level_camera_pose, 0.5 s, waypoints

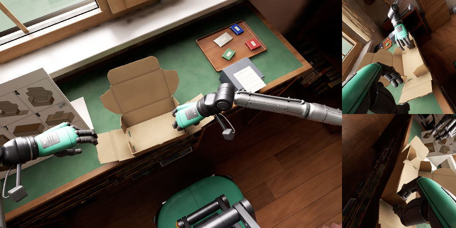R 25 670 215, -4 99 14, -96 0 -29, 0, tips 17 45 121, 22 56 122, 8 57 120, -9 31 66, -28 74 109. L -292 566 117, 16 98 9, -83 18 -52, 42, tips 15 -18 124, 23 -75 125, 7 -75 125, -10 -40 66, -21 -39 59. Base. Camera 1476, -4 93 36, 100 5 0
R506667304496599514404500471000t500500500i500500500m500500500r500500500l500500500 L427641279516598509417518448042t500500500i500500500m500500500r500500500l500500500 B500500500

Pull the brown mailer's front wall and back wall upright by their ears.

R507670304495598519404501471000t505531480i498486493m497485491 L447647300500600501407500463042i500501500m501500500l500500499
